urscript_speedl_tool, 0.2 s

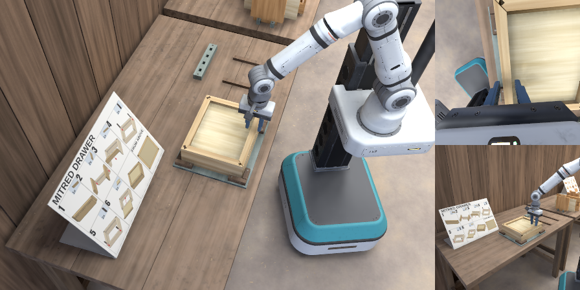R 160 1191 946, -1 100 -1, -95 0 32, 32. Base. Camera 1303, 2 81 59, 100 -3 0

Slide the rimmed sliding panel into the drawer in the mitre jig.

speedl(in_tool([-0.036, -0.070, -0.222, 0.00, 0.00, 0.00]), a=5)
rq_move(182)
set_base([0.000, 0.000, 0.00])
